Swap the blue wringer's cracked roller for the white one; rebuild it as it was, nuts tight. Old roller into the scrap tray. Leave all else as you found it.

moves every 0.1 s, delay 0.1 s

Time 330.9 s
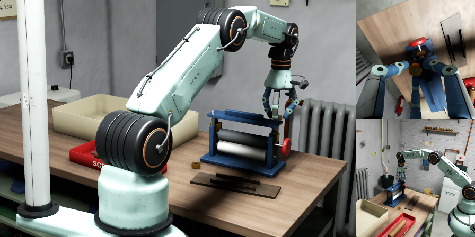C517 R577615617500600499403500474035t500474646i522513646m478513647e526542549

R500501500500469500500
R500500499500489500500
R500500500
Rm500501500
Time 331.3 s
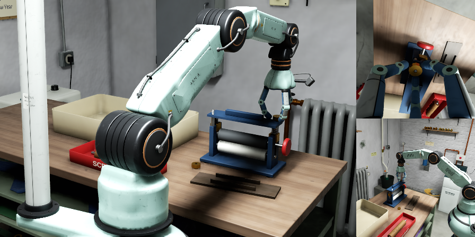C517 R577616617500600500427500431035t500474646i522513646m478512647e526542549

Rt500504500i496498500m505498500
hold
Rt500504500i496498500
Rt500504500i496498500m505497500
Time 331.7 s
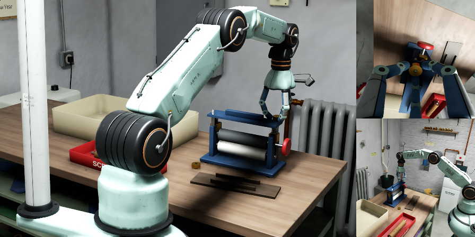C517 R577616617500600500427500431028t500478646i519511646m481511647e526542549

Rt500504500i496497500m501500500
Rt500503499i496497498m505497498
Rt500507497i490494495m511493494
Rt500510495i486492492m515491492
R500500500500501500500t500508496i489494494m512493494
R500499500500509500500
R500499500500519500500
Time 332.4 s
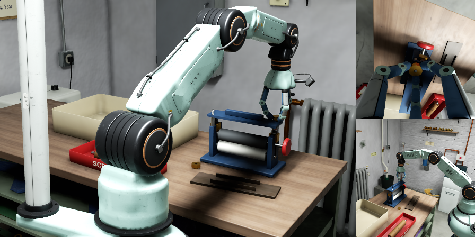C517 R577616617500600500427500432024t500480646i517510646m483510646e526542549

R500499500500534500500
R500499500500548500500
R500499500500553499500i488494495m512492494
R500499500500554499500t500510496i487494494m513491493
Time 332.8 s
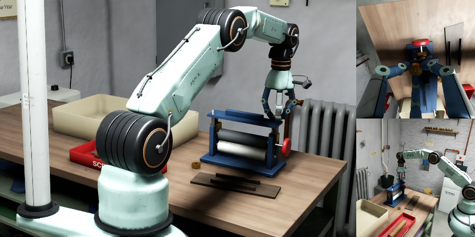C517 R577616617500600500403500475024t500480646i518510646m483510646e526542549

R500499500500555500500t500511495i485493492m515490491
R500499500500555500500i484492492
R500499500499554500500
R500499499500554500500
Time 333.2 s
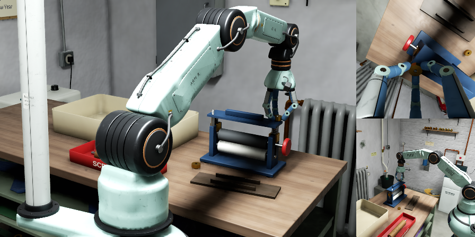C517 R577616618500600500422500563024t500480646i517510646m483510646e526542549

R500499499500554500500
R500499499500554500500
R500499500500554500500
R500499500500555500500
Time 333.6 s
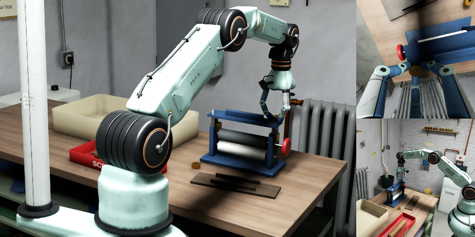C517 R577616618500600500482500598024t500480646i517510646m483510646e526541549

R500499499500554500500
R500499499500554500500
R500499500500554500500
R500499500500555500500
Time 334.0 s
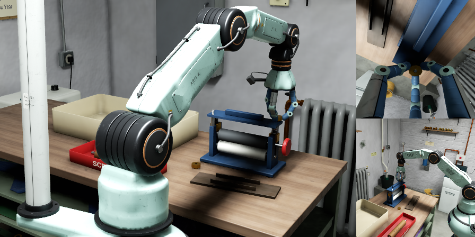C517 R577616617500600501561500580024t500480646i517510646m483509646e526541549

R500499500499553500500
R500499500499554500500
R499499500500555499500
R499499500500555499500
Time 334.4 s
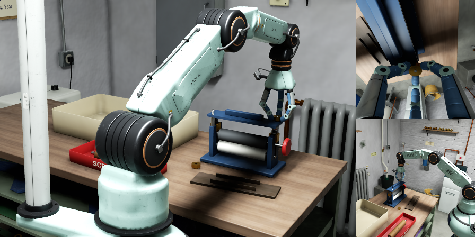C517 R577616617500600500600500510024t500480646i517509646m483510646e526542549

R500499500500554500500i486495493m513490493
R500499500500554500500i484496492m513486492
R500499500500555499500i484499493m510486493
R499499500500552499500t500512495i483499493m511483492
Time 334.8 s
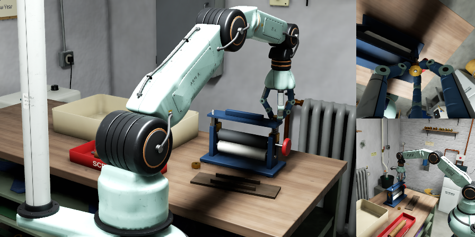C517 R578616618500600500566500425023t500480646i518506645m486514646e526541549

R498499499500539500500i483502494m509481492
R499500500500498500500i485499494m508479492
Rm506478492
hold
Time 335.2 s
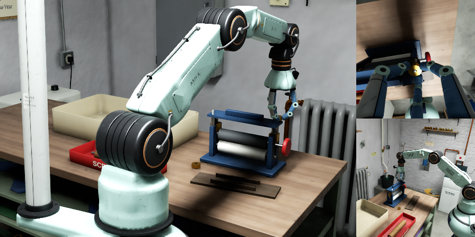C517 R578616617501600500539500408023t500479646i515509645m487514646e526541549

hold
Ri489496495m509479491
R499500500
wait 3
Rt500513494i491496496
Rt500507497i495498498m507492496
Rt500501500i499500500m501500500
Rt500498500i502501500m498501500
Rt500496500i503502500m496501500
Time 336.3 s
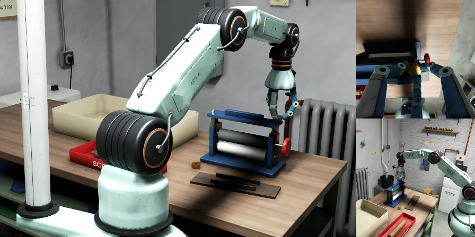C517 R578616617501600500544500410025t500478647i515510645m485514647e526541549

Rt500495500i503502500m495501500
R500500500t500497500
Ri502501500
Ri504501500m497500500
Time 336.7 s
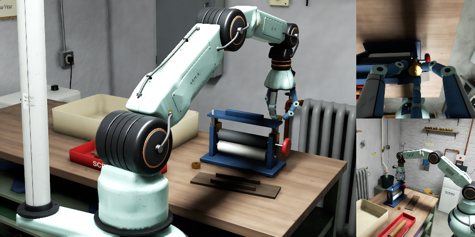C517 R578616617501600500544500410033t500473647i518512646m480516647e526541549

R500494500i504501501m497499500
R499484500i504501501m497498500
R493475501500493500500
R481471501500481500500
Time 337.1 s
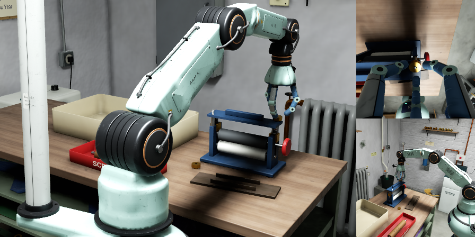C517 R577611617501600500546500411037t500473647i522513646m477514647e525540548

R468479501500472500500i501500500
R458494501500468500500
R452506501500467500500
R450511501500467501500
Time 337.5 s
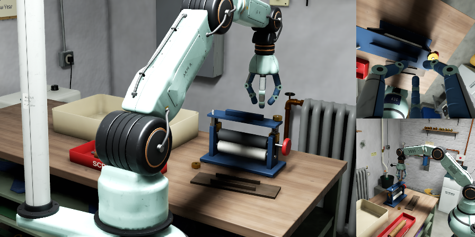C517 R562605618501600501579499438037t500473647i523513646m477514647e517531545

R450512501500467501500
R451512501500467501500
R451512501500467500500
R452513501500467500500
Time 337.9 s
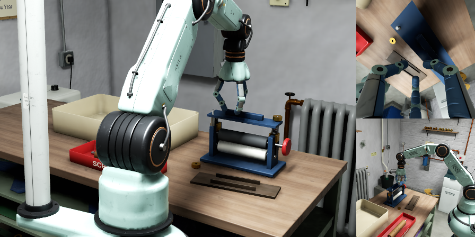C517 R540610618501600501599500484037t500473647i523513646m477514647e506522543

R453517501499467501500
R457523501499467501500
R464532501500467501500
R474540501500468501500
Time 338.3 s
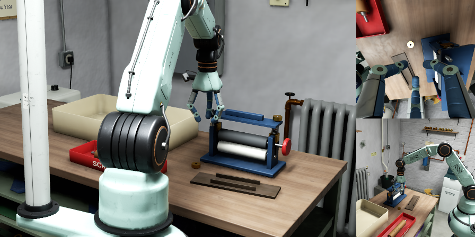C517 R520619619500600500594499535037t500473647i523513646m477514647e498520543

R484545500500468501500
R494547500500468501500
R499542500501472500500
R500533499501478500500
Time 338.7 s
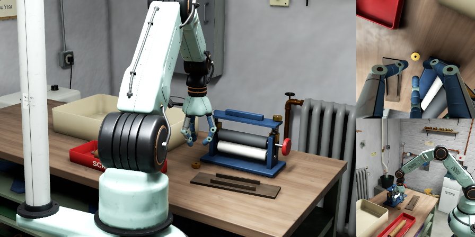C517 R514639619500600500567500575037t500473647i523513646m477514647e497525550

R499521499500485500500
R500508500
hold
hold
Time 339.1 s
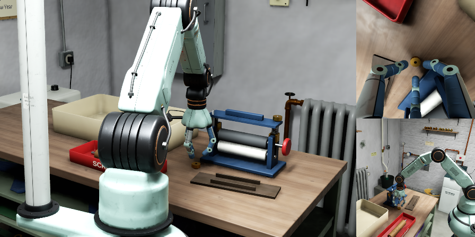C517 R514647619500600500552500585037t500473647i523513646m477514647e497530553

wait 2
R500511500
R500522500
R500522500
R500516500
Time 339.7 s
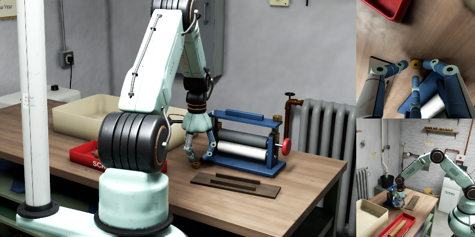C517 R514652619500600500552500585037t500473647i523513646m477514647e498532555

R500509500
hold
hold
hold
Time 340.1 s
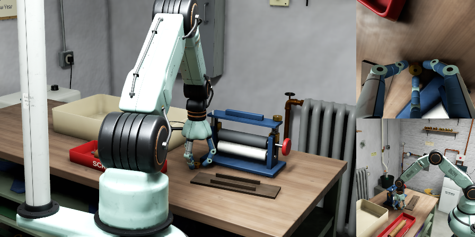C517 R514656619500600500552500585037t500473647i523513646m477514647e499535557

Rt500505500i496498500m505497500
hold
Rt500505500
Rt500505500i496498500m505497500
Rt500505500i496498500m505497500
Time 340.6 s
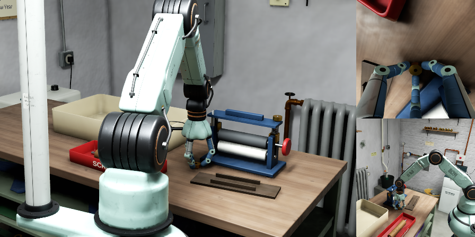C517 R514656619500600500552500585028t500478647i519511646m481511647e499535557

Rt500500499i496498500m501500500
Rt500504498i496497498m505497497
Rt500509496i490494495m511493494
Rt500514494i485491491m517490490
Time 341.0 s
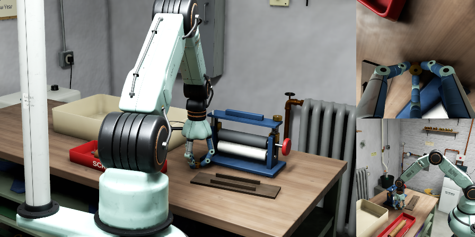C517 R514656619500600500552500585025t500479646i518510647m482510647e498535557

Ri484491491
hold
Ri485492492
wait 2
R500489500500495500500
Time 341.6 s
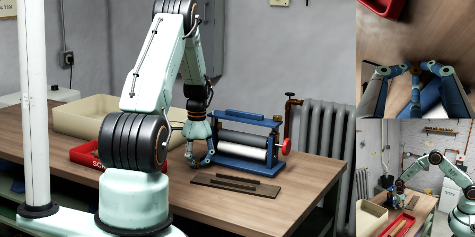C517 R514656619500600500552500585023t500481646i517510646m483510646e499535557

R500477500500488500500
R500469500500477500500
R500466500500467501500
R500466500500462501500
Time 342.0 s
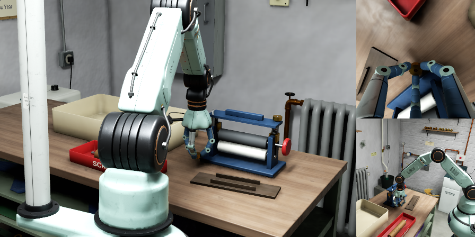C517 R514646619500600500528500596023t500481646i517510646m483510646e498530554

R500466501500461500500
R500467501500462500500
R500466500500462500500
R500466500500461500500
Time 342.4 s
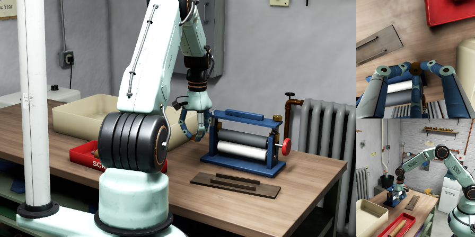C517 R514629619499600500463499593023t500481646i517510646m483510646e496522546

R500467501499462500500i484492492m515490492
R500466501499461500500
R500466500500461501500
R501467500500462501500
